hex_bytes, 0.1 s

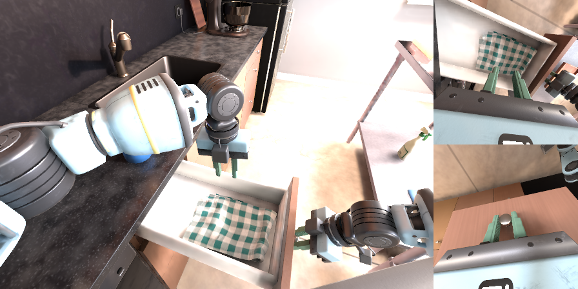R 217 572 215, -46 87 18, -34 1 -94, 25. L 25 397 315, 10 99 -4, 97 -11 -22, 30. Base. Head -12 44. Camera 1379, 0 69 72, 100 0 0

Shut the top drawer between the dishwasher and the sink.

7AC7FA821800800800D477A97C67D28008027E2B93800800800800800
